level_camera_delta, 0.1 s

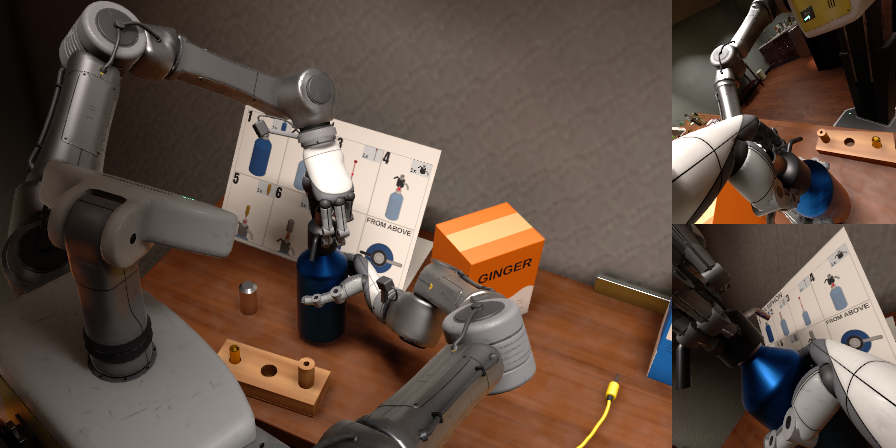R -8 1087 1150, -95 26 16, 17 0 99, 77, tips 10 -1 133, 26 94 136, 8 92 137, -10 96 132. L 7 969 1146, 1 100 0, -42 0 91, 44, tips 14 -20 134, 26 -81 135, 6 -80 135, -11 -43 69. Base. Camera 1212, 2 64 77, 100 -3 0

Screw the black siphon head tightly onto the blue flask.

R501499499500500500485t491531498i498481500m499475494r499495500 L501500499500540501484t504456485i498524494m500522492r500500497
